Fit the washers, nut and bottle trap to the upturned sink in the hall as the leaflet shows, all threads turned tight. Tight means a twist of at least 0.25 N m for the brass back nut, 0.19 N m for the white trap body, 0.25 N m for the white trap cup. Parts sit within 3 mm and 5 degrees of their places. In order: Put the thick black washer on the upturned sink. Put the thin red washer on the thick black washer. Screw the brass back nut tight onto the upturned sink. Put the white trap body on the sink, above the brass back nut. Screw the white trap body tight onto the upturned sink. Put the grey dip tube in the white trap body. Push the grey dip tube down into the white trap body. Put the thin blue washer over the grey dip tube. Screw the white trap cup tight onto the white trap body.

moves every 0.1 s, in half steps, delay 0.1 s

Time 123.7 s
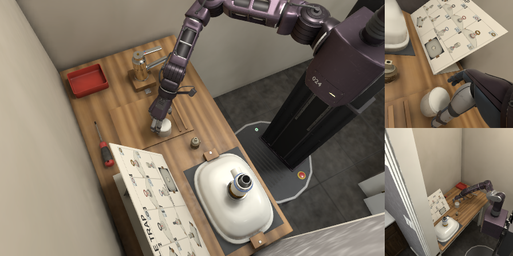C564 R491736365500600500450500413078t512494605i520585605m505585605r492534555l482533550e530662438

R503512497t500504500i500495500m500494500
R503526497
R503532499t500504500i500496500m500494501
R503528499t500503500i500496500m500494501
R503518499t500503500i500496500m500495500
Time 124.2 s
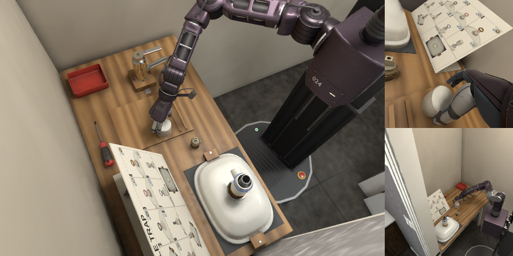C564 R491740365500600500450500413068t513498605i520579606m505579605r492534555l482533550e529663437

R503508499t500503500i500496500m500495500
Rt500503500i500496500m500495500
R503500499499500502500t500503500i500496500m500495500
Rt500503500i500496500m500495500
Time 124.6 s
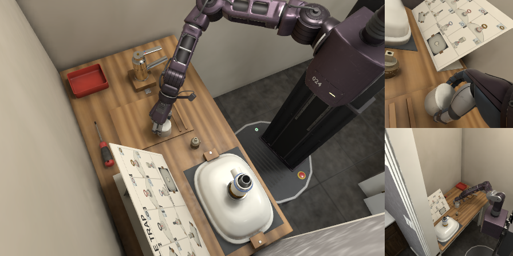C564 R491743365500600500450500413059t513502605i520574606m505572606r492534555l482533550e529665436

Ri500496500m501498500
Rt500498500i500496500m501500500
Ri500495500
Rt500503500i500499500m500498499
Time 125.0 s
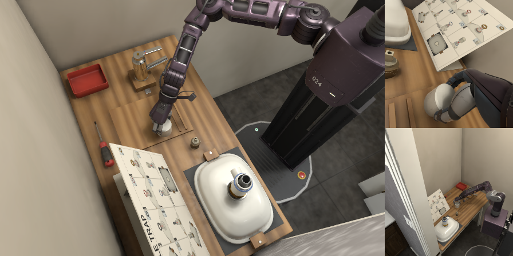C564 R491743365500600500450500413055t513503605i520570606m505570606r492534555l482533550e529665436

Rt501514500i499497500m499493499r500500499l500501498
Rt501523499i499493499m499490498r500500497l501500498
Rt501524498i499490499m500489498l501500498
R503494499i499489498m500487497r500500498l501500498
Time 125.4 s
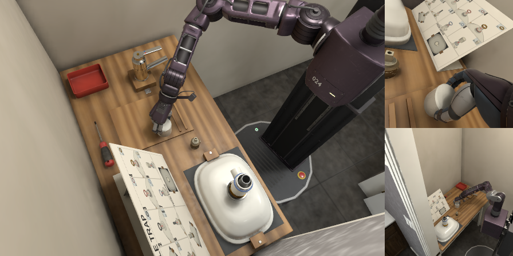C564 R491743365500600500450500413052t513505605i520569606m505569605r492534554l482533549e529665436

R503488499r500500498l501500498
R503480499r500500498l500500498
R502476501t501523497m500488497r500500498l500500498
R502472501
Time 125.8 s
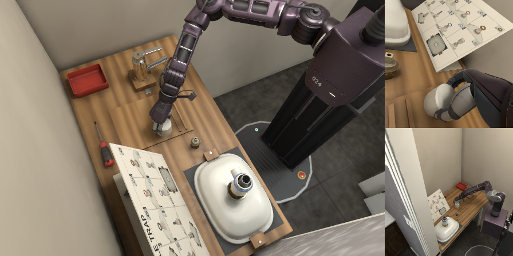C564 R491741365500600500450499413051t513505605i520568605m505569605r492534551l483533546e529664437

R504472500r500500498l500501498
R503478499
R503484499
Rt500523497i499490499r500501499l500501499
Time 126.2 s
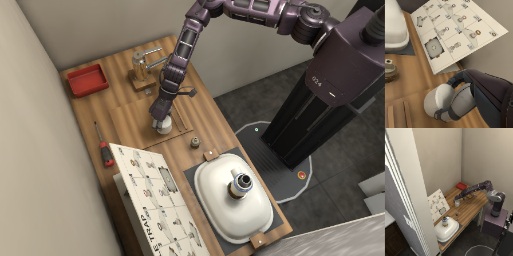C564 R491736365499600500450499413051t513505605i520568605m505568605r492534549l482534544e530662438

hold
hold
R510482491
R523462479500496500500r500501499
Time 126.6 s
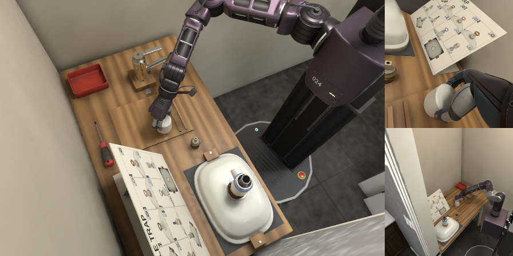C564 R491736365500600500450500413051t512505605i520568605m505568605r492535548l482535543e530662439

R544442459500490500500
R565434440502484501500e493474484
R580424422502480501500e488468471
R589422413500478500500e487466458
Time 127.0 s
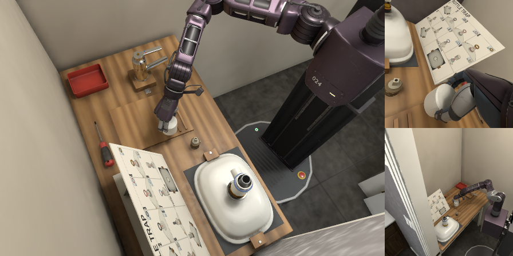C564 R499726358499600500455500411051t512505605i520568605m505568605r492536547l482535543e529659438

R594422410500476500500
R597420407500476500500
R597420407500476500500
R597420407500476500500
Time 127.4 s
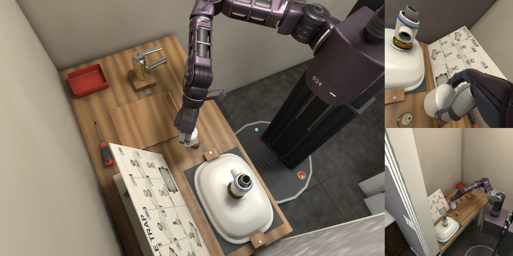C564 R516710341499600500470500405051t512505605i520568605m505568605r492536547l482535543e526652428

R596420409500476500500e496454412
R596422409499476502500e503448406
R594422410499476502500
R594424410500476500500
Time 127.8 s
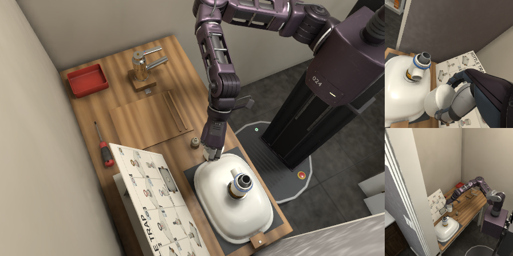C564 R535695323498600500486500401051t512505605i520568605m505568605r492536547l482535543e525643411

R589442417500478500500
R580466424500480500500
R555508449500488500500e515498439
R531538471498494499500e507512466
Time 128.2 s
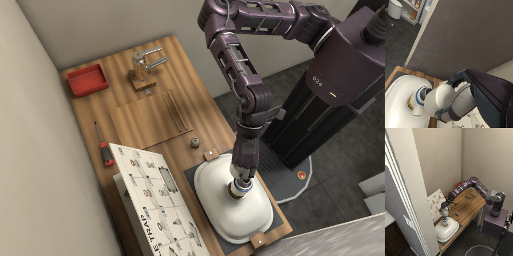C564 R552683306498600500501500400051t512505605i520568605m505568605r492536547l482535543e529637392

R512546492
R507538498
R504520500
R503510499
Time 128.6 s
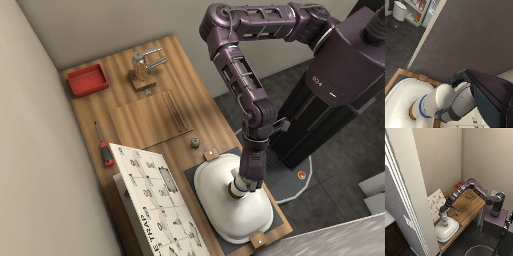C564 R556691302498600500504500400051t512505605i520568605m505568605r492536547l482535543e530639387

hold
hold
hold
R504504501
R504510500
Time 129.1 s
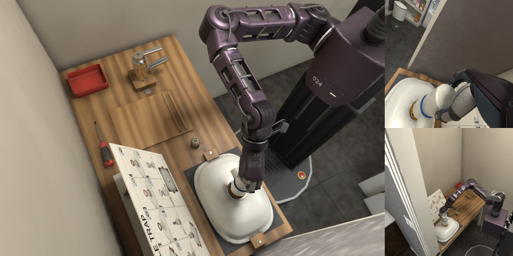C564 R556692302498600499504500400051t512505605i520568605m505568605r492536547l482535543e530640387

R504514500
R503514499502502501500
R503508499501522503500
R503502499499544502500
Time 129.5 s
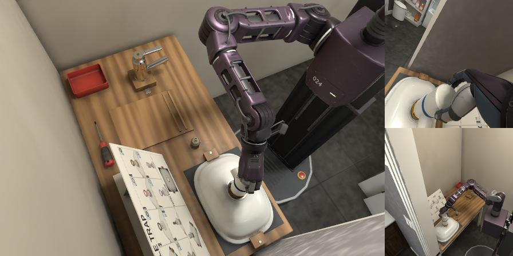C564 R556695302498600500503500400051t512505605i520568605m505568605r492536547l482535543e529642387

R503500499500566500500
R500500500500576500500
R501500498500574500500e523476458
R501500498500562500500e527466459
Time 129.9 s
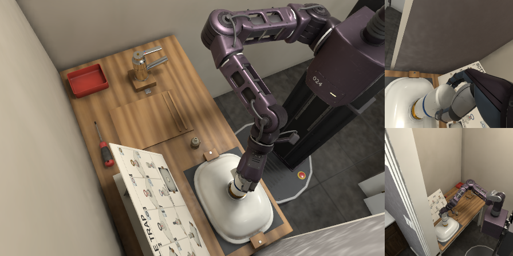C564 R555695302498600501465500406051t512505604i520568605m505569605r492536547l482535543e531640382

R502500501500540500500
Rt503523498
hold
hold
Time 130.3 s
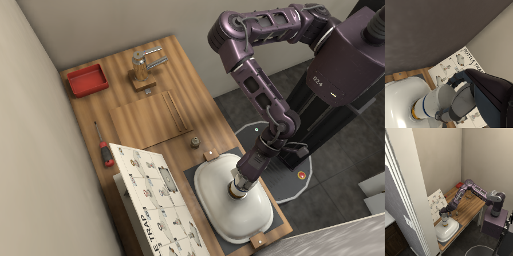C564 R555695302498600501439500421051t511505604i520568605m505569605r492536547l482535543e535636377

R507498492497490503500t501512500i499495500m500494499
R512496485493482506500t499500500i500499500m500499500e499498502
R517494472494478509500t499498500i500502500m500502500e510492487
R520496461499478513500t501498500i501505500m500505500
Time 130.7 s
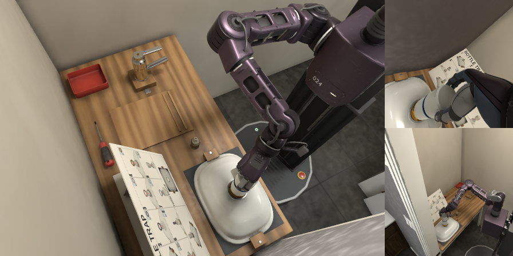C564 R556695302496600499443497418053t510502604i520567605m505568605r492536547l482535543e535636377

R515498452509476514500t502495500i500512500m500511500r500500501l500500501
R505502448517476511500t502498500r500499504l500499503
R493506452521478502500t501500501r500499503l500499502
R485508457520478493500t499504501r500499505l501499504
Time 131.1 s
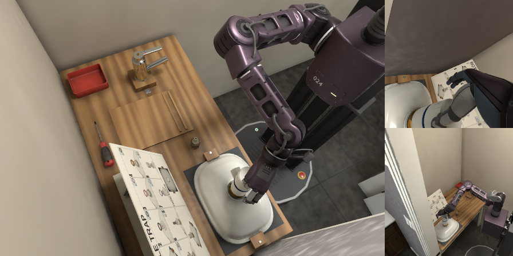C564 R558695294489599503457498410072t514493604i520578605m505578605r492535549l482534544e539634370

R477506467515478484500t497507501
R470504477511478478500t494508501r500499504l500499503
R465504490505478476500t491508501r500500502l500499502
R462504504498478478500t490504501
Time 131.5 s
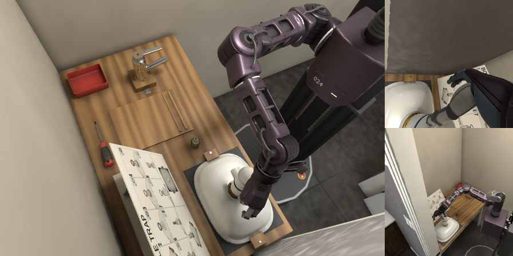C564 R556696287497599513470512405071t523496604i520579605m505579605r492534554l482533548e541638366

R461502517489482478500t485500500l500500501
R465500529484490481500t485494499
R476496538482496486500t488490498
R487494542480500492500t493486498
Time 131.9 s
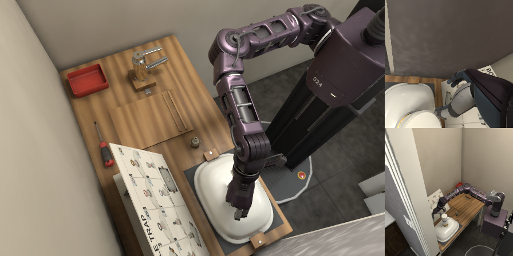C564 R549696288510599509482511402058t512509606i520579605m505579605r492534555l482533550e535644373

R501492541478500500500t498487498e472498564
R511492539479500505500t502489498
R521492534481500510500t504493499
R528494528484502513500t506497500
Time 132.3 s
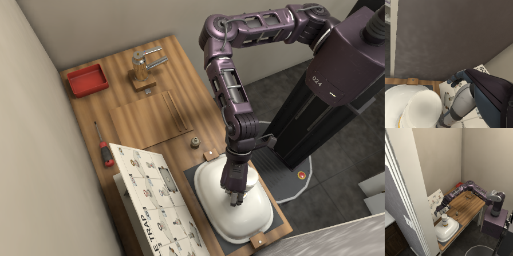C564 R548695296511599495483497402072t504495603i520579605m505579605r492534555l482533550e529645385

R536496518489502517500t506502501
R541496510494502519500t505505501
R542498497500502522500t504505501
R542500487506502522500t505505501
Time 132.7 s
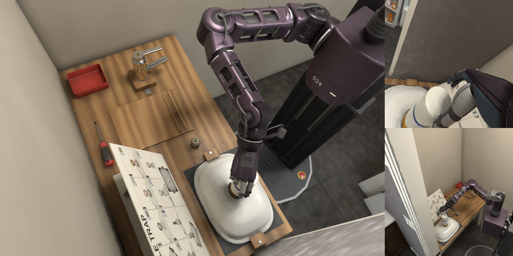C564 R553694300501599487482487402074t509493603i520579605m505579605r492534555l482533550e528644389

R537502476512500518500t505506502
R530504467517500516500t504507502
R518506460520502510500t503508502
R506506457522502504500
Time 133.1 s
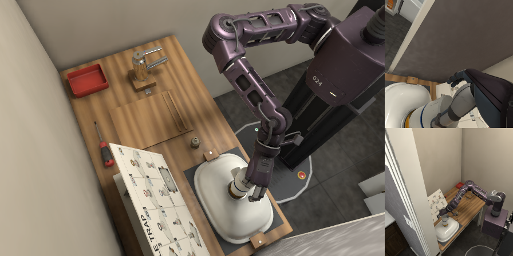C564 R560694297488599493484491402074t514493604i520579605m505579605r492534555l482533550e533641379

R493508458522502498500t498509501e530492452
R482508463521502491500t496508501e524500460
R473506470516500487500t494507501e514508475
R466506478511500483500t492505500
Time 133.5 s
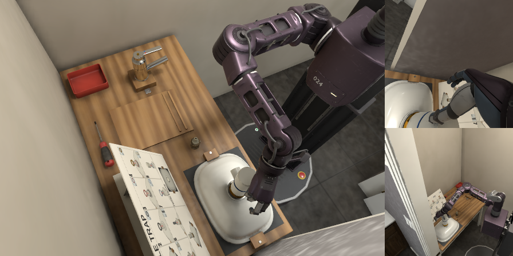C564 R560696289489599508482506402068t520498605i520579605m505579605r492534555l482533550e539639369

R459506488506500481500t489502500
R457504500503500477500t488499499
R459502512496500479500t488495499
R465500523490500481500t491491498
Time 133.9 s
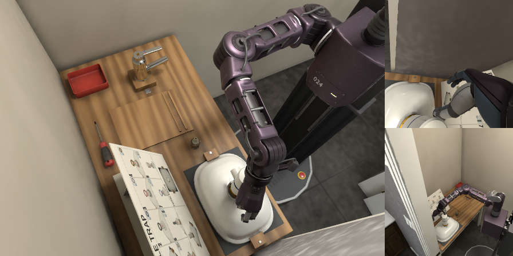C564 R553697286502599513482514403060t515507606i520579605m505579605r492534555l482533550e538643368

R474496533484500485500t494488498
R483494538481500488500t498486498
R495492541479502494500t502486498
R505492541478502500500t505488498
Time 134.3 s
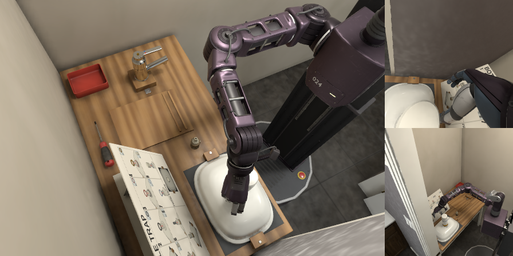C564 R547696291512599504483506402064t504502604i520579605m505579605r492534555l482533550e532647378

R518492537480502507500t506491499
R526492532482502512500t507494500e488490541
R534494522487502516500t507498500
R538496513493500519500t506501501
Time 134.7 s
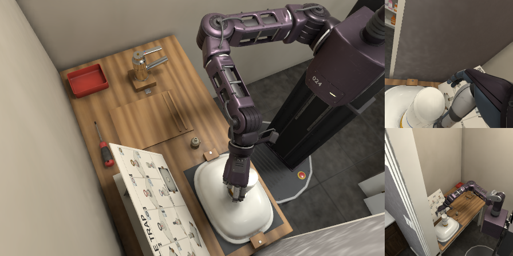C564 R549695298509599490482492402077t509490603i520579605m505579605r492534555l482533550e528647389

R540498501498500521500t503505501
R540500492505502521500t502506501
R537502482510502519500t501507501
R533504472515502517500t501507502
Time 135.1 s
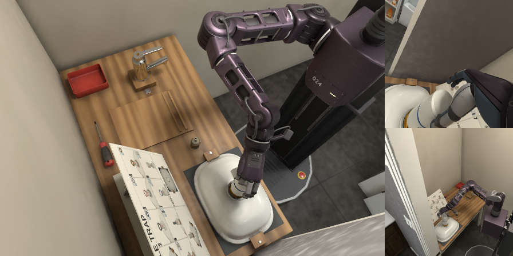C564 R556694299495599488483487402075t513492603i520579605m505579605r492534555l482533550e529645386

R524506462519502512500t501507501
R513506458521502506500t500508502
R499508459522500500500t499509502
R487508463521500495500t497508501
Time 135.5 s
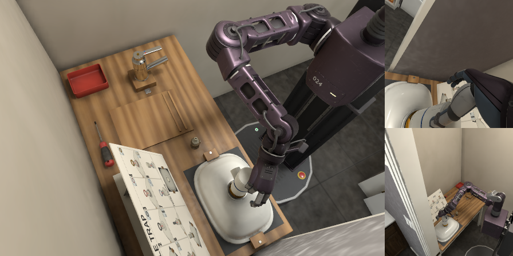C564 R561696294487599499482497402073t516494604i520579605m505579605r492534555l482533550e535642374

R477506467517502490500t495507501
R468506472515502484500t492506501
R461506484510500480500t490504500
R457504496504500478500t488501499
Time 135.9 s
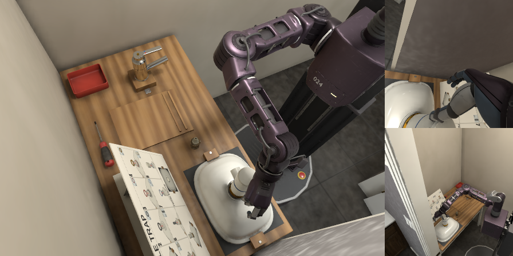C564 R558697287493599512481510402066t520501605i520579605m505579605r492534555l482533550e539643367

R454502508497500480500t488497499
R458500518491500479500t490492498e473514541
R469498529485500483500t493490498e468512554
R479496537482500486500t496487498
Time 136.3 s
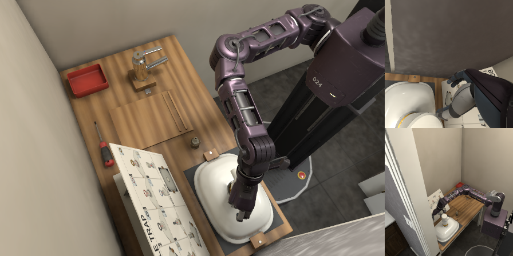C564 R550697287507599512483513402059t510508605i520579605m505579605r492534555l482533550e536647371

R488494541480502492500t500487498
R499492540479502498500t503487498
R511492539479502505500t506490499
R523492535481500510500t507493500
